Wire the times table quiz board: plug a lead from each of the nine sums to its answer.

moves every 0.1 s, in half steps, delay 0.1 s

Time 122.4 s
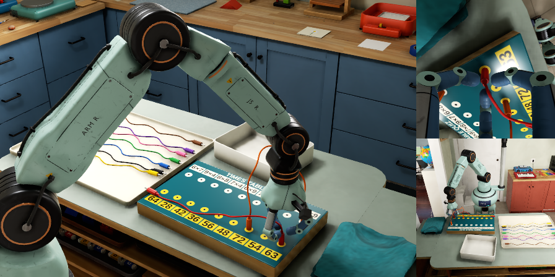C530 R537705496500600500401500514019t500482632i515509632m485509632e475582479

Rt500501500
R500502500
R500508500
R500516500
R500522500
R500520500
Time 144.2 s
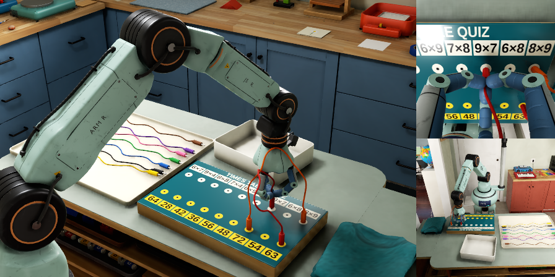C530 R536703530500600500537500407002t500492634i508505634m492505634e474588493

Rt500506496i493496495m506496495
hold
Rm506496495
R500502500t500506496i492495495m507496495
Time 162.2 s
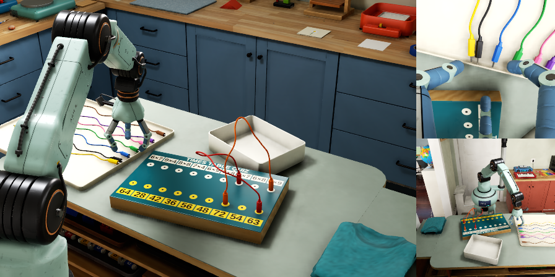C530 R439706604491600503579506560070t500457645i537521645m462522645e434598527

hold
R500506500
R502514499501502502500
R504524498
R508528498503502501500
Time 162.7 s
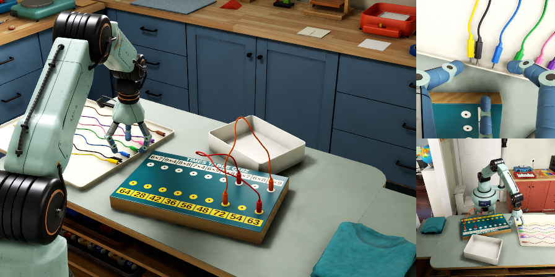C530 R439708604490599503580506560070t500457645i537521645m462522645e434598528

R513524495503504501500
R520516494500504500500
R527510492500506500500
R533510489500506500500m496503501
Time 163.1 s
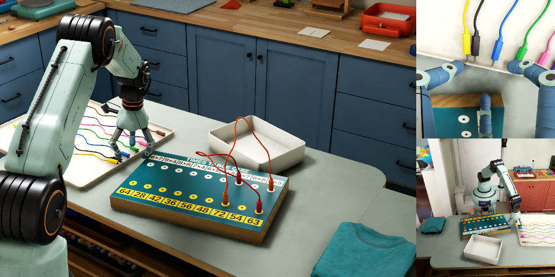C530 R442711603491599504581505558065t500457645i537521645m468517644e436600528

R541508487501506502500m490507502
R546508484499508503500m483512504
R549508485498508501500m476517506
R549510485500506500500m469522507
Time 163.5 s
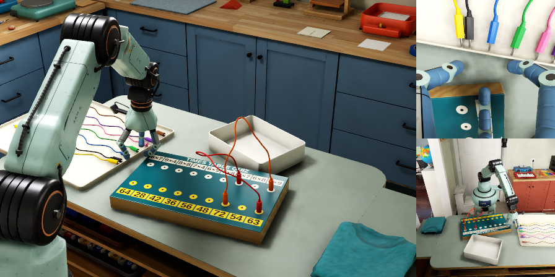C530 R449711601491599505585505553053t500457645i537521645m484507638e439599527

R551510484500506500500m462527508
R556508481500506500500m454533508
R561506478500508500500m447537507
R563506478498508501500m440541505
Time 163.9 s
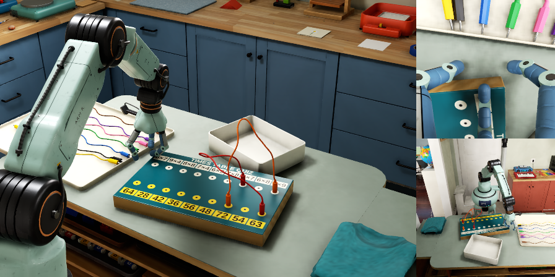C530 R456712600491599506587505549048t500457645i537521645m490504636e442599526

R561506478498508501500m437541503
R550516482498506501500
R546522484500506500500
R546522484501506502500m457528499
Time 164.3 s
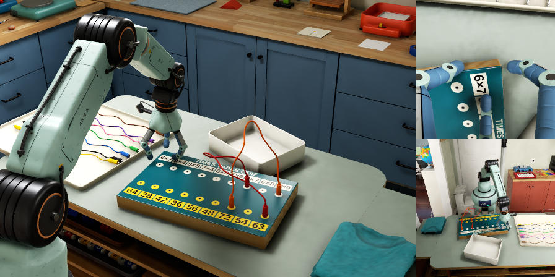C530 R467710596492599506590505544065t500457645i537521645m469518640e447599524

R546522484499506503500
R544524485499506503500
R535524488m462526500
R524524489502502504500m464525500
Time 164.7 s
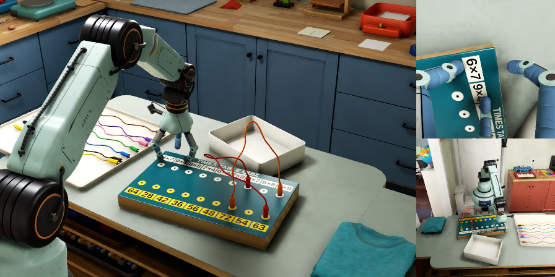C530 R475710594493600506592504540068t500457645i537521645m464520640e451599523

R516524491m466524500
Rm468523501
Rm471520501
R503526496501500506500m475517502
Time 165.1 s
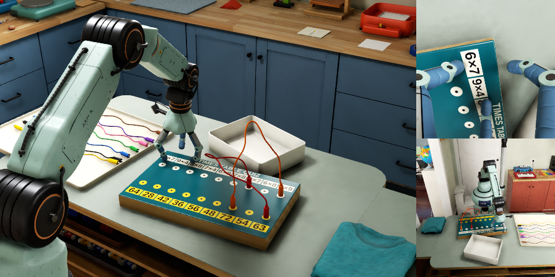C530 R477709593494600506592503539074t500457645i537521645m459526641e451599522

Rm478514502
Rm482511503
Rm486508504
Rm489506504
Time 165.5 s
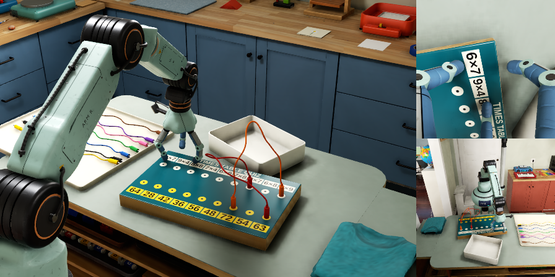C530 R477709593495600505592503538078t500457645i537521645m454529643e451599522

Rm491504505
R496520497m492503505
R493502499m494502505
R493486499505494509500m496500504
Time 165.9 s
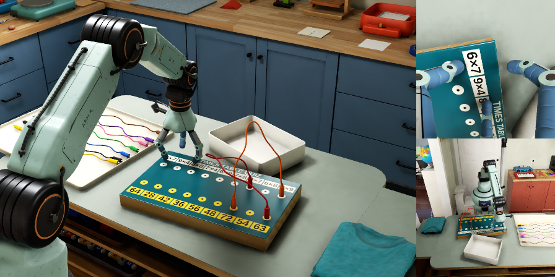C530 R477708593495600504592503539078t500457645i537521645m454530646e451599522

R495476498503488505500m498497502
R492468498502476499500t500485501i513508501m492502499
R487470498498460492500m498501498
R483472498493446488500m500500498
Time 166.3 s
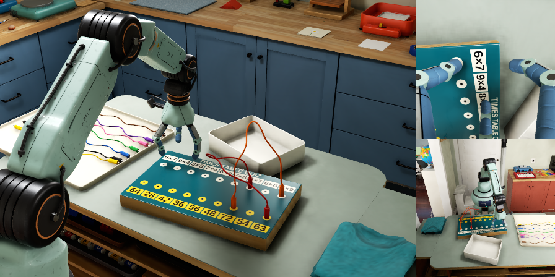C530 R475703593495600504586503551091t500449646i543525646m448530649e450596521

R480480497490436485500
R479486495487428484500
R479486495485428485500
R478486494482428487500
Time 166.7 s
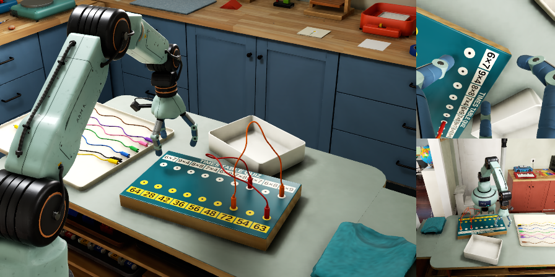C530 R471698592506600496550501587100t500442646i550529646m450529647e444593521

R478488494480428488500
R478492494475428488500
R478496494474428489500
R477498494473430492500
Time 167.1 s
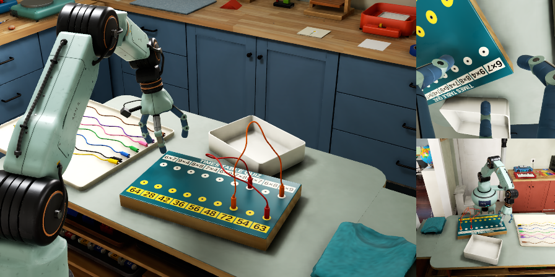C530 R467696590520597487498514599100t500442646i550529646m450529647e439593523

R474500494469430494500
R474504494468430495500
R476506493466432496500
R477508492467436497500
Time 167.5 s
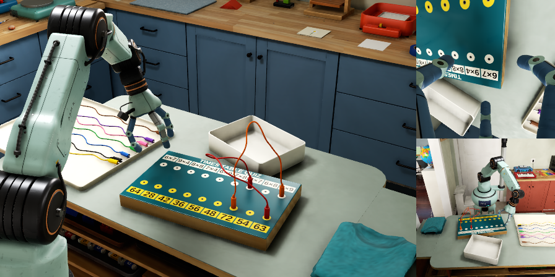C530 R462696589533592479450536579100t500442646i550529646m450529647e433594525

R479514495470444498500
R484520495474456498500
R489524497481470499500
R495522498488484499500
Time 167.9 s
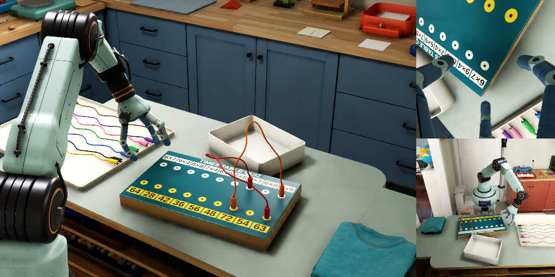C530 R458699587544586474426551545100t500442646i550529646m450529647e428597528

R497520499496494500500
R497514499
R500506500
hold
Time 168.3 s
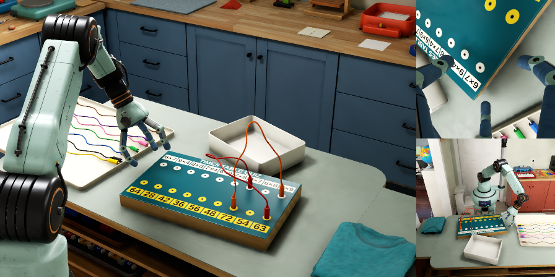C530 R457702587545585473424552539100t500442646i550529646m450529647e427600530

hold
hold
R500506500
R502514499
R504524498503498501500
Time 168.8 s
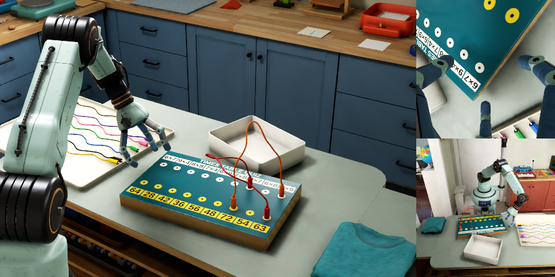C530 R458703587545585474424552539100t500442646i550529646m450529647e427600530

R505534497505498502500
R509532495504500503500
R515526494503502501500
R520518491503506501500
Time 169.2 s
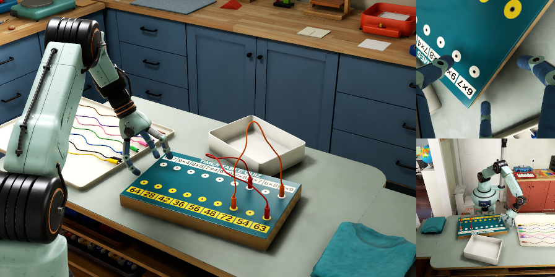C530 R459710586544586476424550540100t500442646i550529646m450529647e428602531

R526510488501506502500
R530504484500506500500
R535500481500508500500
R542504477497508499500i500497501m501495501
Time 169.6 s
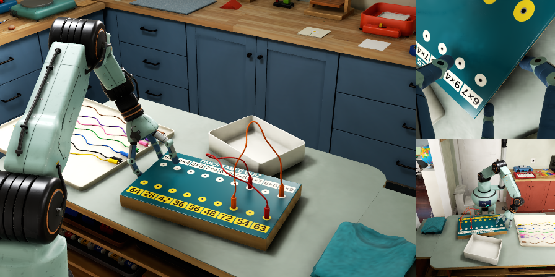C530 R464711584543587476425549544105t500442646i550534646m450538646e431602531

R549506473496508497500i499494501m500487501
R555508471496510497500i499488502m500481502
R558510469495512496500i498483502m499474503
R562512464494512494500i497478503m500469504
